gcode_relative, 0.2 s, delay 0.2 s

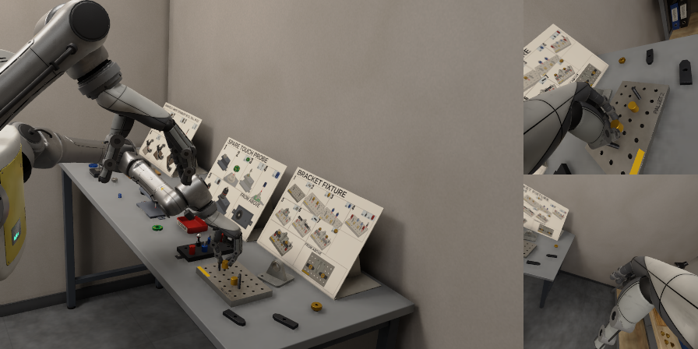R 399 -396 541, 0 0 -100, 100 0 0, 104, tips 9 -10 133, 25 112 135, 7 113 135, -11 113 131. L 648 217 70, -1 0 -100, -96 26 1, 8, tips 16 -38 134, 26 -67 136, 6 -58 134, -11 -47 60. Base. Camera 380 -1228 815, 23 92 -31, 97 -22 7

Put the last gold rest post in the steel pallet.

T1 G91 G1 X0.3 Y-0.4 Z-0.2
T2 G91 G1 X0.0 Y0.0 Z0.0 A0.0 B0.0 C0.0 S0.0
T2 M100 (middle) 0.1 -1.4 0.0
